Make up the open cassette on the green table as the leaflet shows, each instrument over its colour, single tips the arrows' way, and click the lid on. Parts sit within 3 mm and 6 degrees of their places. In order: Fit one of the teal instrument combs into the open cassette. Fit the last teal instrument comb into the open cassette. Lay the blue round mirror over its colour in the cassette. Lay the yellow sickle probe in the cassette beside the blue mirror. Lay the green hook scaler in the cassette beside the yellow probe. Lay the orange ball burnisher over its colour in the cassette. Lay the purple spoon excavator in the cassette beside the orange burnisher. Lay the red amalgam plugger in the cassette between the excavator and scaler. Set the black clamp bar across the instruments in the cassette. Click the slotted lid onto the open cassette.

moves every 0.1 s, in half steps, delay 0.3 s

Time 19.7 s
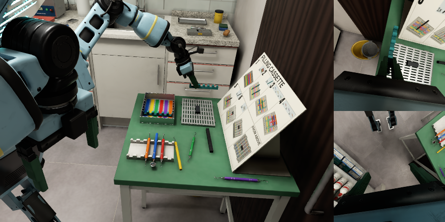C534 R459584331501600500547499588110e424553266 L532639506550587493496495400011e442551490

L391508463481500506500
L400510467482500504500
L415510470482502504500
L430508474485502504500
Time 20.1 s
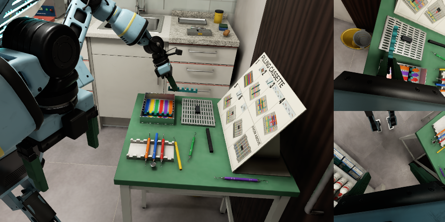C534 R459584331501600500547499588110e424553266 L508640498547586482497481402011e422547491

L447504481490502503500
L464502488493500502500
L479502492
hold
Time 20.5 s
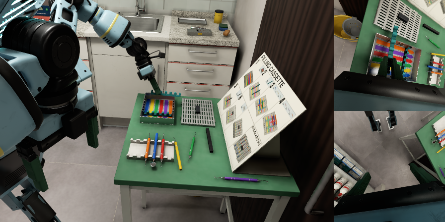C534 R459584331501600500547499588110e424553266 L493642492545585473497471404011e409548490

hold
L500500500
hold
hold
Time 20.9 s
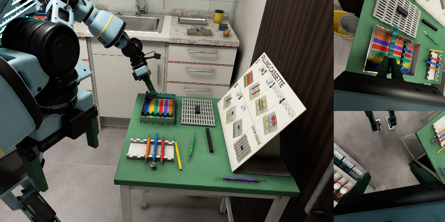C534 R459584331501600500547499588110e424553266 L490642491545585471498469405011e407548490

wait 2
L499502502
L496506502
L493508500
L493508500
L492508501
L493510502
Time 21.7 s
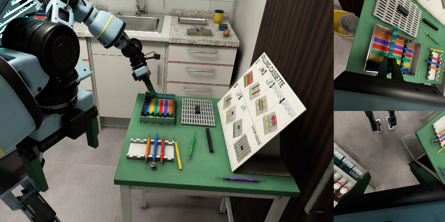C534 R459584331501600500547499588110e424553266 L489643491545585471498469405011e406548490

L497510500
L503510500
L506506499
L504504501
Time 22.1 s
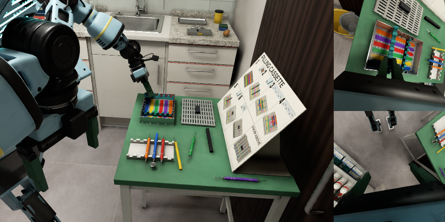C534 R459584331501600500547499588110e424553266 L488645492545585471498469405011e406549490

L502506501501500496500
L499510502500500493500
L499508502499500492500
L499504504
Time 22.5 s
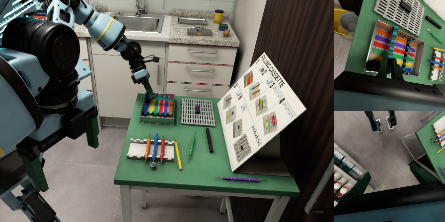C534 R459584331501600500547499588110e424553266 L489646492546584472497469405011e406550491

L499504504506500499500
L499506504520500500500
L500508500530500500500
L500508500533500499500
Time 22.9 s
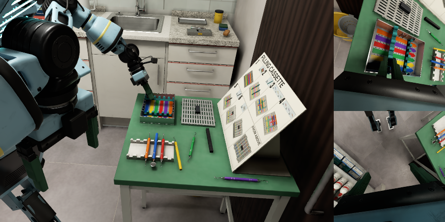C534 R459584331501600500547499588110e424553266 L488648492549583472496470405011e404553492

L500510500528500498500
L501510498523500499500
L501510498517500500500
L501512498
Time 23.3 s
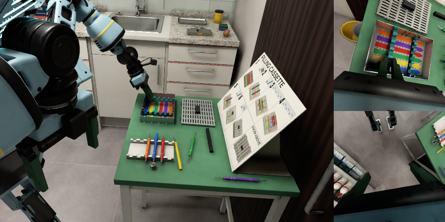C534 R459584331501600500547499588110e424553266 L488649492549586491496492400011e412543487

L500512500503500500500
L500512500
L500512500
L500512500
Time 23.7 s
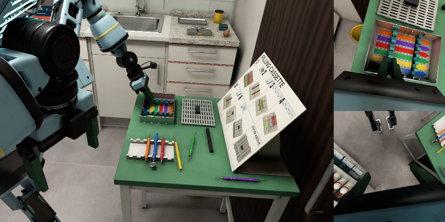C534 R459584331501600500547499588110e424553266 L488652492550587498496500400011e419540486

L500510500
hold
hold
hold
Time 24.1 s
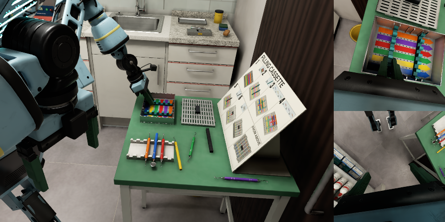C534 R459584331501600500547499588110e424553266 L488654492550587498496500400011e420541487

L500500500500500500500
hold
hold
hold
L500500500500500500511
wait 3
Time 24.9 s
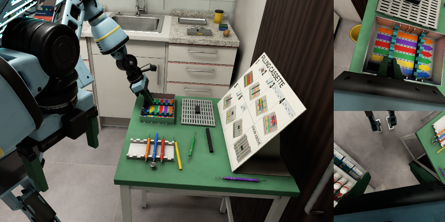C534 R459584331501600500547499588110e424553266 L488654492550587498496500400012e420541487

L502496501500500503500
L504478501499500514500
L508460496500500527514
L511450488501504533500
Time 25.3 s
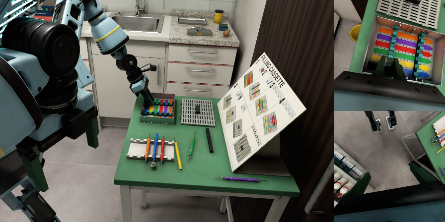C534 R459584331501600500547499588110e424553266 L488654492549587498496500400022e420541487

L512452477501512533500
L513464452499528529500
L510480428495544524500
L509488417493552520500
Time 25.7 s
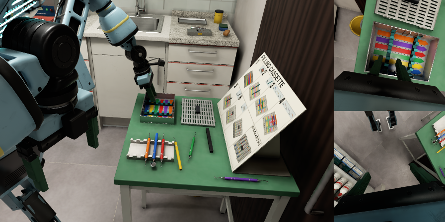C534 R459584331501600500547499588110e424553266 L490644490529596497492500400036e431529476

L509490413491554519500
L510492408491554519500
L511496404491554519500
L509500403491550519500e543526512
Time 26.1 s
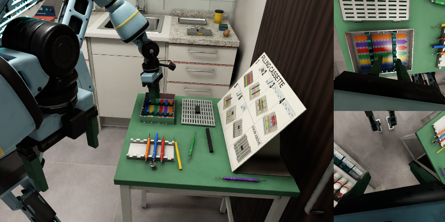C534 R459584331501600500547499588110e424553266 L493641473510598486459492409036e437528474

L511502407493546517500e549532514
L510502418495548516500
L509504427497552518500
L507506429497556518500
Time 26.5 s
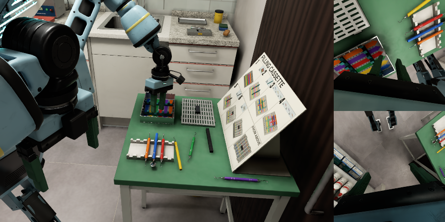C534 R459584331501600500547499588110e424553266 L495640453490598480430479432036e446532475

L507506429498556516500
L509506430498556516500
L509508430498554516500
L509508437499546514500
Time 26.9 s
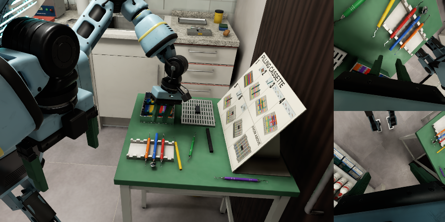C534 R459584331501600500547499588110e424553266 L497641437471595487412468464036e461539473

L507506446499536512500
L507504460500526507500
L503502475498518503500
L501500488
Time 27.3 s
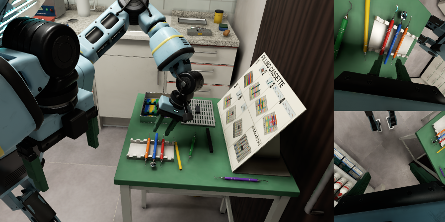C534 R459584331501600500547499588110e424553266 L499643424458591499409458496036e476545465

L501500496499502502500
hold
hold
hold
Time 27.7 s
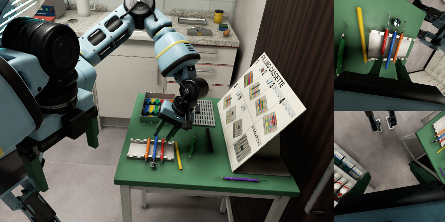C534 R459584331501600500547499588110e424553266 L499643421456590502410456504036e479546462

hold
L490516500500500500478
L483532500e506504495
L481538499
L484534498
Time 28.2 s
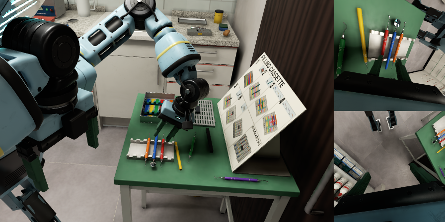C534 R459584331501600500547499588110e424553266 L499644421456590502410456504036e480547462

L487528501
L492520501
L494510501
hold
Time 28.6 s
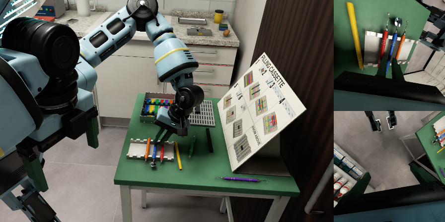C534 R459584331501600500547499588110e424553266 L495651421456590502410456504014e482549461

hold
hold
L502500501500500500486
hold
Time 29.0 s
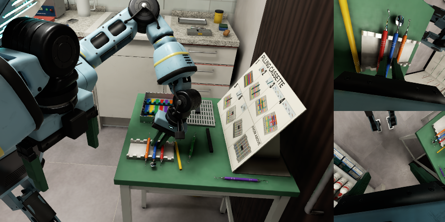C534 R459584331501600500547499588110e424553266 L494653421456590502410456504014e482549461

hold
hold
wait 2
L500470500
L498442506
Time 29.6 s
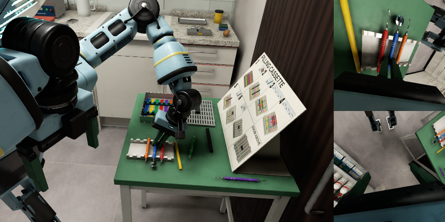C534 R459584331501600500547499588110e424553266 L494653421456590502410456504009e482549461

L494438532
L486452567500500503500e447480543
L482472596501500506500e442488549
L481486615501500508500e443492548
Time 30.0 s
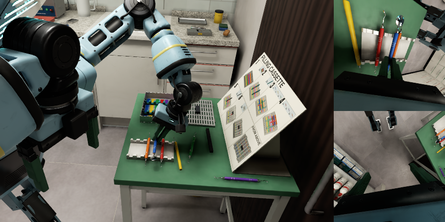C534 R459584331501600500547499588110e424553266 L494644424456590502410456504009e476545465

L479498621e447496538
L480504622501500506500e453494530
L479510621502500507500
L480514619502502507500
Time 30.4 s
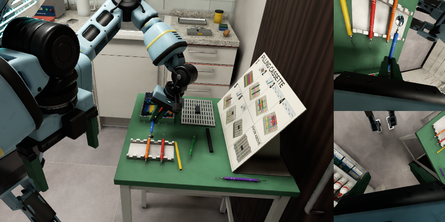C534 R459584331501600500547499588110e424553266 L490640446453588501412453504009e463543475

L480516612502502507500
L483516601502500507500
L486516587
L489514569502502504500
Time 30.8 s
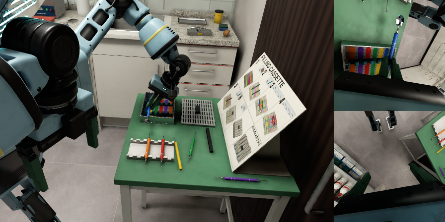C534 R459584331501600500547499588110e424553266 L485643471448586502415448504009e456544480

L493510547
L496506529
L497502515
L499500504500500500500
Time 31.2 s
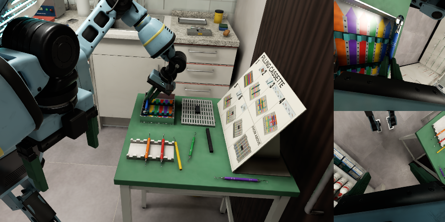C534 R459584331501600500547499588110e424553266 L483645485446584503416446504009e456546482

hold
L500500500
hold
hold
hold
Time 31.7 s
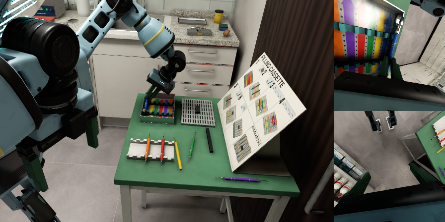C534 R459584331501600500547499588110e424553266 L482646487446584503416446504009e455547483

L502514501
L500528503
L499530502
L500522500
L500518500
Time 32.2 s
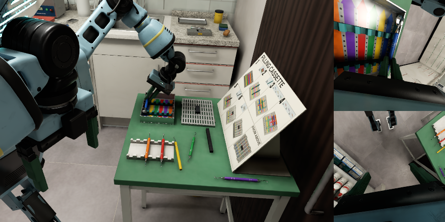C534 R459584331501600500547499588110e424553266 L482649488446584503416446504009e456548483

L500516500
L500510500
hold
hold
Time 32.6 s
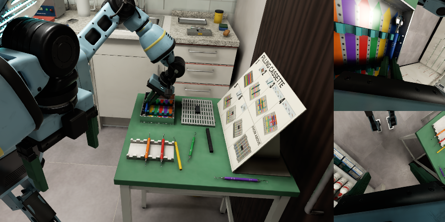C534 R459584331501600500547499588110e424553266 L482653488446584503416446504009e458551484

L500500500500500500510
L500500500500500500503
L503496500
L506488499
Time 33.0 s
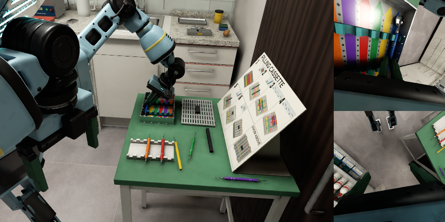C534 R459584331501600500547499588110e424553266 L482653488446584503416446504012e458551484

L513474499
L526456499
L537448483500500497524
L542452456499498492500
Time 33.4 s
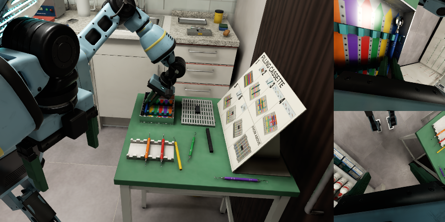C534 R459584331501600500547499588110e424553266 L483651488446584503416446504012e458550484

L541464426501496486500
L540480401500494480500e501476481
L538492387499492477500
L538498384499492477500
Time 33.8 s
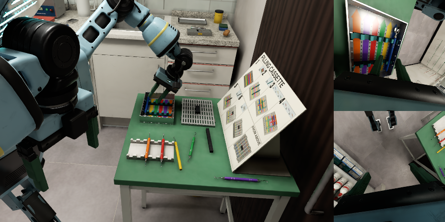C534 R459584331501600500547499588110e424553266 L492641479451587502413451503036e457546482

L538504384499494477500
L538508384499494477500
L539512382500494476500
L539514382500492473500e540486455
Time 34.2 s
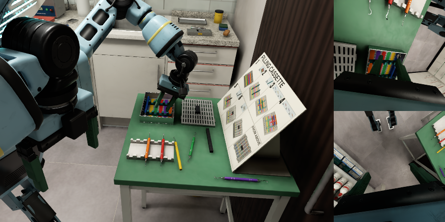C534 R459584331501600500547499588110e424553266 L499640458464593500407464499036e459544478

L538516387500492470500e542478442
L535516397500492473500
L530514411499492477500e540490445
L526514427500494483500e534508468
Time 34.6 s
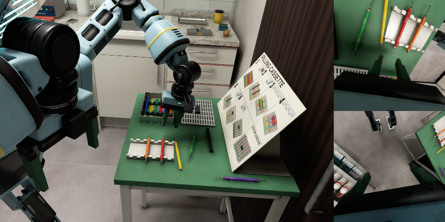C534 R459584331501600500547499588110e424553266 L509643430484599500401484493036e469541468

L519510447499496487500e526516484
L513508465500498490500e518514493
L507502480e510508497
L503502492
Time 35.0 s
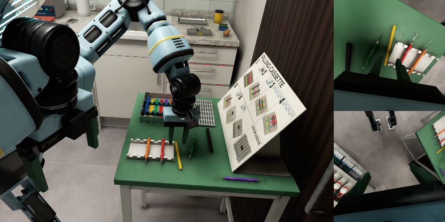C534 R459584331501600500547499588110e424553266 L514645414497600500401497489036e477541459

L501500498498500499500
hold
hold
hold
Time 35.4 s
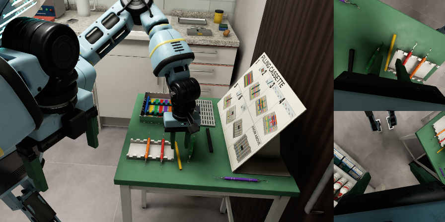C534 R459584331501600500547499588110e424553266 L515646412500600500401500488036e478542459

L501518498500502500479
L500534497
L500540497
L501536498
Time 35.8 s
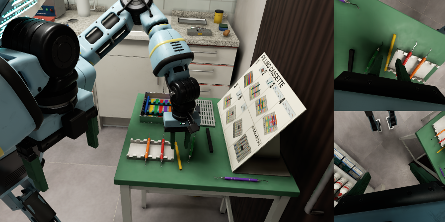C534 R459584331501600500547499588110e424553266 L515647411500600500401500489035e478542459

L501528498
L500520500
hold
hold
